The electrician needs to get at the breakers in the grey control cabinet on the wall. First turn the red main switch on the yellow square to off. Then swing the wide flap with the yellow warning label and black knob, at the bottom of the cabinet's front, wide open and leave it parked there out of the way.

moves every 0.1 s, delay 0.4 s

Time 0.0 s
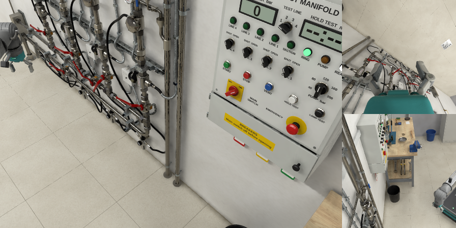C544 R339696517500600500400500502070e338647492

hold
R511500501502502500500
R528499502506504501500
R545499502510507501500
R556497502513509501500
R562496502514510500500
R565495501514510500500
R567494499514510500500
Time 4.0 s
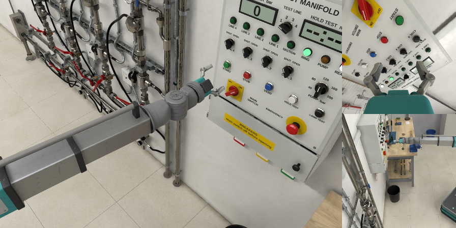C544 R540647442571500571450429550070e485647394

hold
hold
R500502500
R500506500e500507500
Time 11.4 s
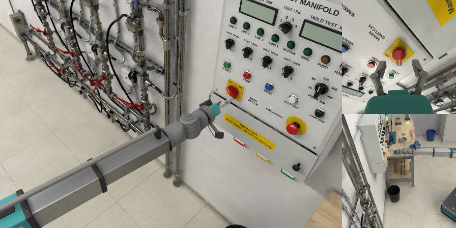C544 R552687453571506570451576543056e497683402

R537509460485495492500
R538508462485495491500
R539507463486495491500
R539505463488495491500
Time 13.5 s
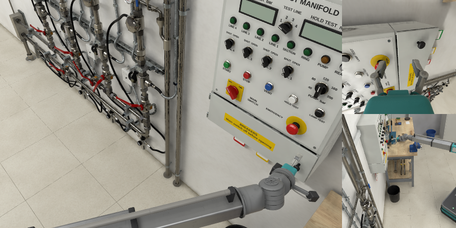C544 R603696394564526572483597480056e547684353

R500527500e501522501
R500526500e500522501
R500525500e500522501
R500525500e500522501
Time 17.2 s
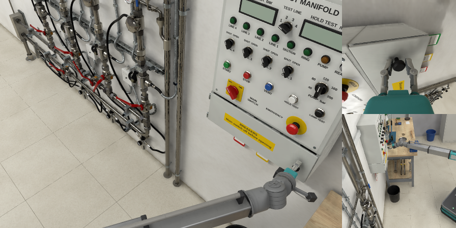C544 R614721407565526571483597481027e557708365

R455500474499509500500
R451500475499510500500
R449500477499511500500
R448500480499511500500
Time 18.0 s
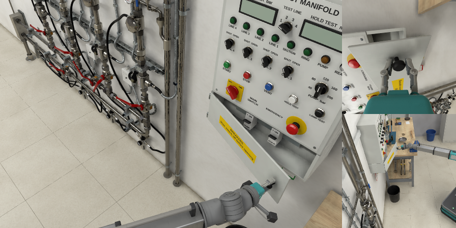C544 R581721388582525552479597486027e514708355

R462501495499507500500
R462501496499507500500
R462501498500507501500
R462501499500507501500
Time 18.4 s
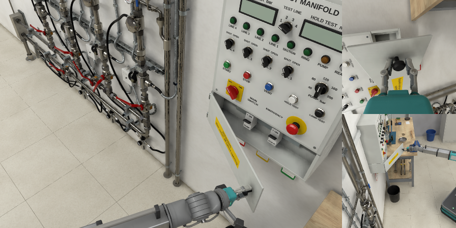C544 R561721382588525540477597490027e492708355

R460501501500508501500
R457501503499508501500
R453501505499509501500
R450501508500510501500
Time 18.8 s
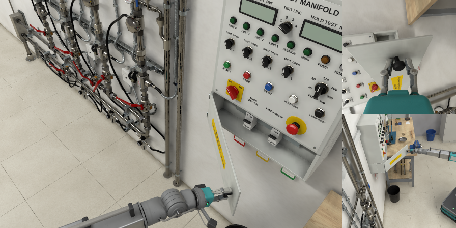C544 R544721381592525530476597492027e474708357

R447501512500510501500
R447501515500510501500
R448501518499510501500
R449501521499510501500
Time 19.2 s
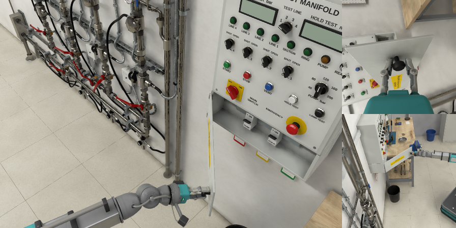C544 R524721383595525517475597496027e453708363

R450501524500511501500
R451501527500511501500
R452501530500510501500
R454501532500510501500
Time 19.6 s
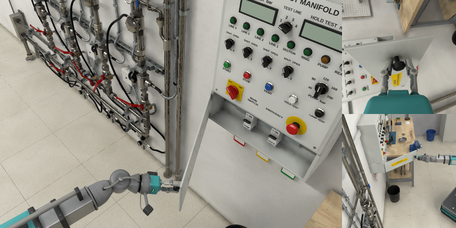C544 R501721389597525502475597500027e432708375

R456501534500510501500
R458501537500510501500
R460501539500510501500
R462501542499510501500
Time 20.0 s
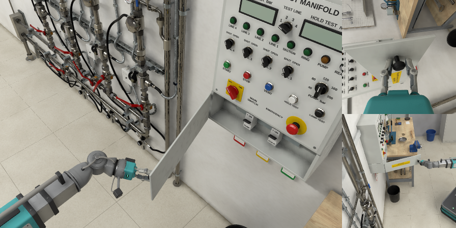C544 R480721401596525485475597504027e415709392

R465501543499510501500
R468501544500510501500
R473501541500509501500
R478501537500508501500
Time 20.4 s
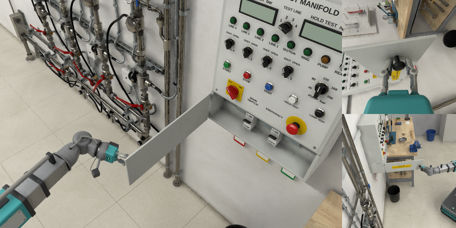C544 R462721417592525470476597508027e403708413

R483501531500506501500
R488501524500505501500
R493501515500503501500
R497501507
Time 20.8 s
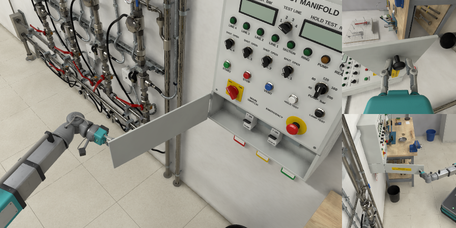C544 R449721435587525457478597512027e397708435

hold
hold
hold
hold
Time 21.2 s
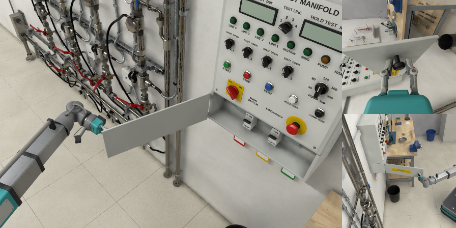C544 R445721444583525451478597513027e395708445

R500501500500500501519
hold
hold
hold
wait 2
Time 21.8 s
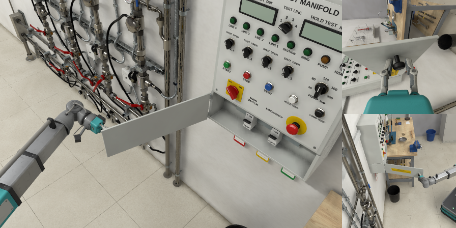C544 R445721444583526451478597513031e395708445

R496500502500500500524
R487500507500499500500
R478500513500498500500
R470500518500497500500
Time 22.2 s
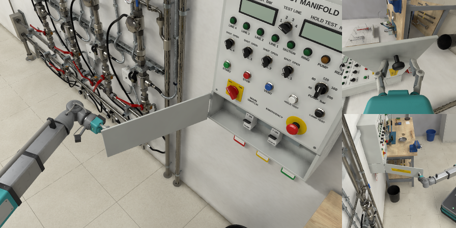C544 R445721444583526451477597513046e395708445

R467500520500495500500
R466499520500493500500
R470499518500493500500
R476500515500493500500
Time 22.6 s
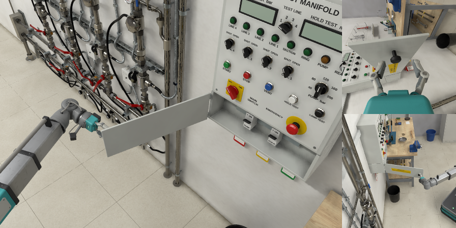C544 R436721449584526453477597512065e387708448

R484500510501495500500
R493500504
R498500501500499500500
hold
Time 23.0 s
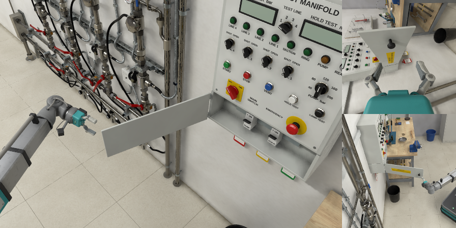C544 R423721457589526462476597510070e374708451

hold
R501500499
hold
hold
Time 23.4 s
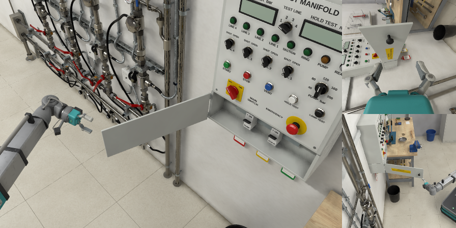C544 R421721458590526465476597510070e372708451

hold
hold
hold
hold
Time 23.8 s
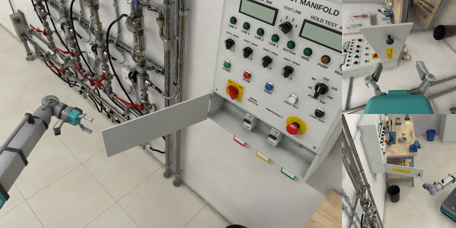C544 R421721458590526465476597510070e372708451

hold
hold
hold
hold
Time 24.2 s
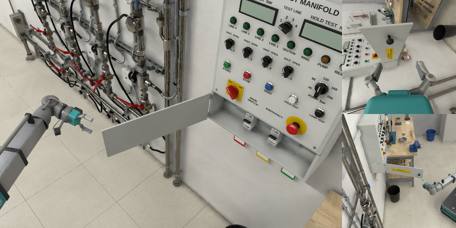C544 R421721458590526465476597510070e372708451

hold
hold
hold
hold
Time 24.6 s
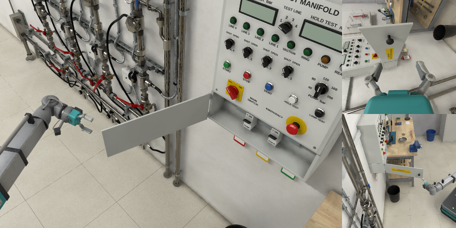C544 R421721458590526465476597510070e372708451

done
